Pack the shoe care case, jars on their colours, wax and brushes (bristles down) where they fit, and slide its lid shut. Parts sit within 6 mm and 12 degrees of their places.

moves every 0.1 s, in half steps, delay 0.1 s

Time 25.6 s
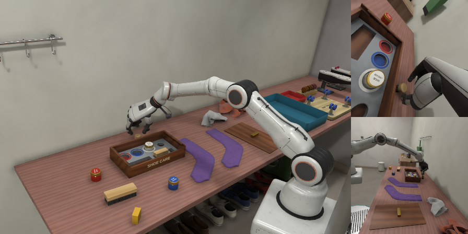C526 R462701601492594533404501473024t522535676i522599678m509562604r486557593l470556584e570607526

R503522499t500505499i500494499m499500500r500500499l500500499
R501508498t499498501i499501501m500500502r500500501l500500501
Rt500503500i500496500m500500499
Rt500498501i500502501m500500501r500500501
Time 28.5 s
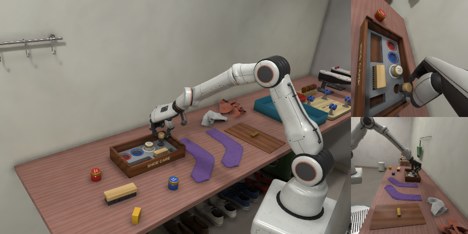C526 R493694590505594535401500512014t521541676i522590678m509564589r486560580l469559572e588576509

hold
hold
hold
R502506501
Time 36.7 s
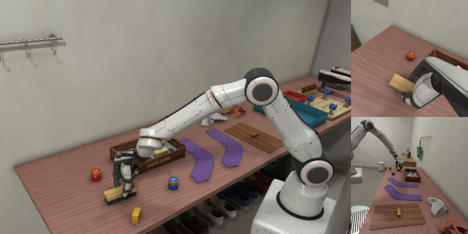C526 R457703493491597476444515581020t521537676i522597678m509561600r486557590l470556580e571578476

R504452515i502478494m500500495r500500496l501501497
R510436533500498500500t502521495m500500496r500501496l500501497
R515432555500496500500m500500496r500501496l500501497
R519438572500496500500m500500496r500501496l500501497
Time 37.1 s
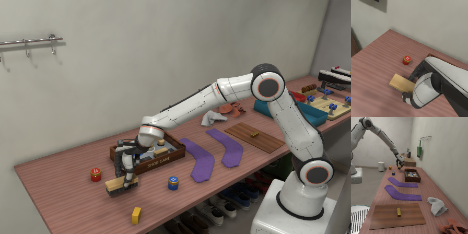C526 R459692499492597476443515581020t522538676i521597678m509561594r486558584l470558576e577574478

R522446584500496500500
R525456587500496500500m500501497r499501497l500501497
R525464594500496500500
R524472595500496500500m500502498r499502498
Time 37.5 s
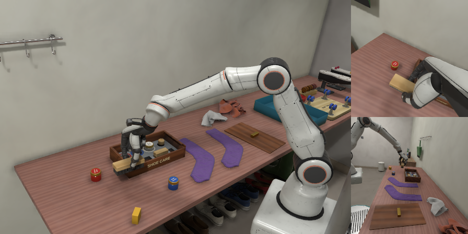C526 R464682519492597476440515579021t522538676i521597678m509562590r486558580l469559572e583571484

R525482598500496500500
R528494597500496500500
R527514594500496500500
R523532587502496501500
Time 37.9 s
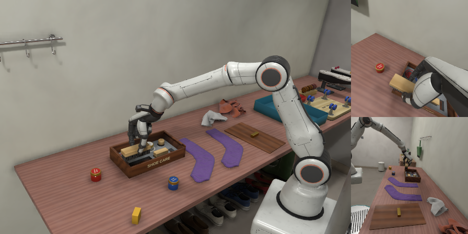C526 R469681540494597475438516577021t522538676i521597678m509564589r486560580l469559572e584573493

R516552559
R509560530
R505552509502500501500
R503534499
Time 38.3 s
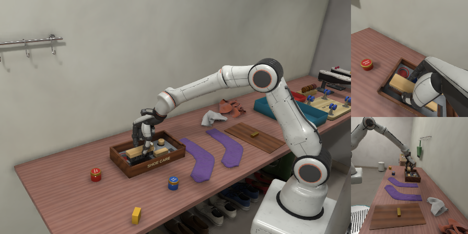C526 R471693549494597475437516576021t522538676i521597678m509564589r486560580l469559572e580577498

R503512499
R503502499
hold
hold
hold
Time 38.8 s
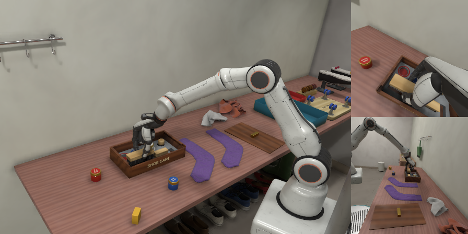C526 R471695549494597476437515576021t522538676i521597678m509564589r486560580l469559572e579578498

hold
R502498496
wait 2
R502498501t501521494r500502499
hold
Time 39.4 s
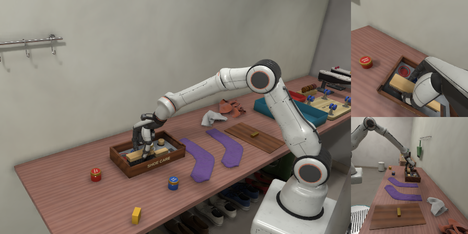C526 R471695548494597476437515576021t522538676i521597678m509564589r486560580l469559572e579578498

R503500499
R503506499
R503514499499498502500
R504520500
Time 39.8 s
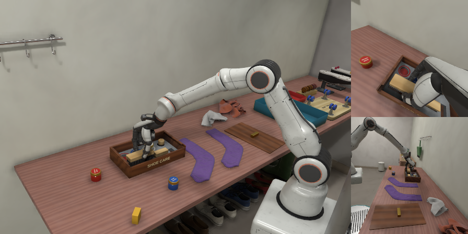C526 R471697548494597476437515576021t521538676i521597678m509564589r486561579l469559572e579578499

R504522500
R503518499
R500514500
hold
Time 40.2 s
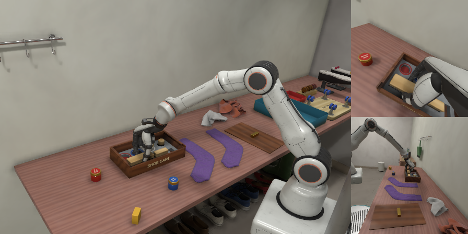C526 R471702548493597475436515575021t521538676i521597678m509564589r486561579l469559572e577580500

R502500501
hold
hold
R503498499t501516496i503483496
Rt500505499i501494499
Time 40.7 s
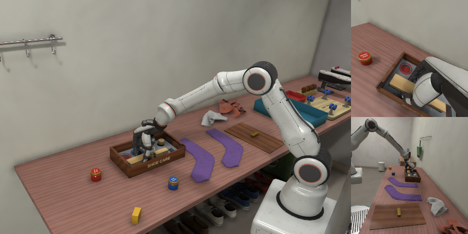C526 R471702548493597476436515575021t521538676i521597678m509564589r486561579l469559572e577580500

Rt500499500i500501500
Rt500499500
Rt500498500i500501500
Rt500497500i500501500
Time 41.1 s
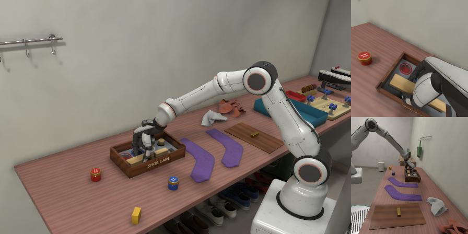C526 R471702548493597476436515575024t521537676i521600678m509564589r486561579l469559572e577580500

Rt500496500i500502500
hold
R502496501t501496500i500500499
R503484499
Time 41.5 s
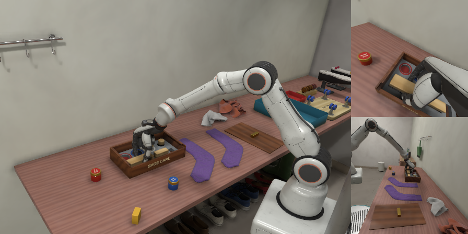C526 R471702548493597476436515575027t521535676i521602678m509564589r486561579l469559572e577580500

R503470497500502500500i500499500r501500500l499500500
R510450491500506500500t500498500
R521440483501510503500t500495500i500504500m500499506r500498505l500498505
R533444473503518503500t500494500i500506500m500498510l501498504
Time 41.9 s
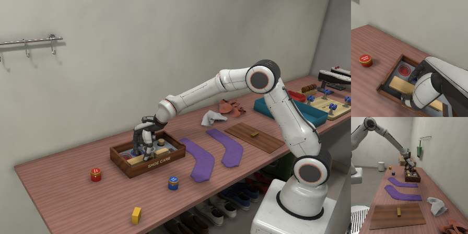C526 R472695547492597476438514577029t521531676i521601678m509563589r487561579l468559572e582575496

R543460466503522503500m500498511r499497510l502498508
R544474465503522503500m499500508l501499505
R543482462503524503500t500499501m499501506r499500505l500500504
R543488462503524503500r500500503l500500502
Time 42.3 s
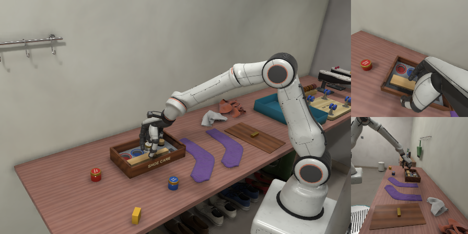C526 R481686540484597480451510587037t521526676i521607678m509562602r486558590l469556580e592567488

R545490463503524503500m500500502r500500503l501500502
R548492460503524503500l501500502
R550494456503526503500l501500502
R555498450503530503500r500499501l500499502
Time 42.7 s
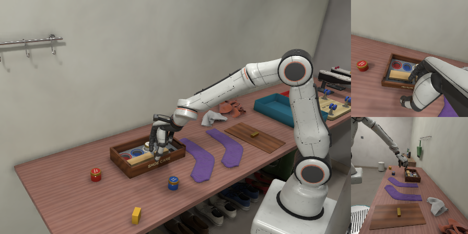C526 R490684532477596486468506595037t521526677i521607678m509562605r486558593l470556583e601562481

R560502448505534504500
R563506445504534506500
R564512443504534506500l501500500
R558524447504532506500
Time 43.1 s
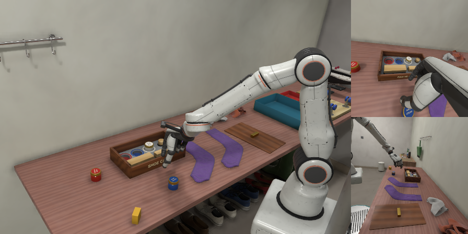C526 R502685521469595496493502600037t521526677i521607678m509562605r486557594l469555585e609559474

R551534452503530503500
R534536471502518501500
R516532487500508500500
R505520498
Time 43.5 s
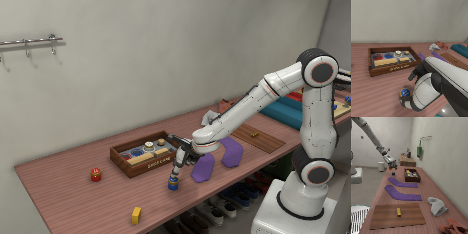C526 R511691513466594505511499599037t521526677i521607678m509562605r486557594l470555584e607560472

hold
hold
hold
hold
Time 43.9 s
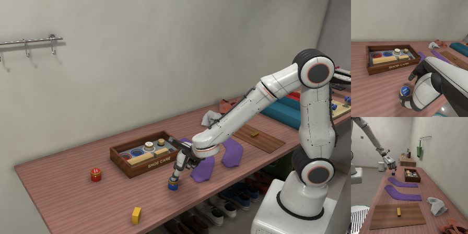C526 R511693512466594504511500599037t521526677i521607678m509562605r486557594l470555584e606560472

hold
R502500501
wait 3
R501510503
R501522503t500504500i500498501
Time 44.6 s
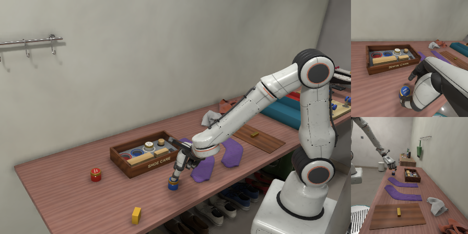C526 R511694513466594504511500599037t521526677i521607678m509562605r486557594l470555584e605560472

R502534501t500504499i500499500
R503542499t500511498i501491499m500500498r500501497l500500498
R502534501t500502500i500498500m500500501r500501500l500500501
R502522501t500506499i500493499m500500499r500500499l500500499
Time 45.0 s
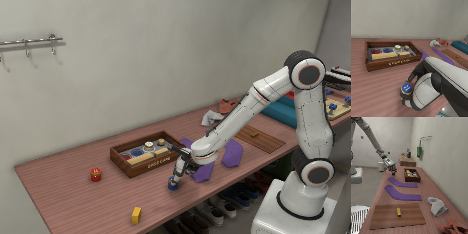C526 R511702513466594504511500599027t521533676i522602678m509561604r486557592l470555584e599563473

R504510502t500496501i500501501m500500502r500500501l500500501
Ri500501500
Rr500500501
hold
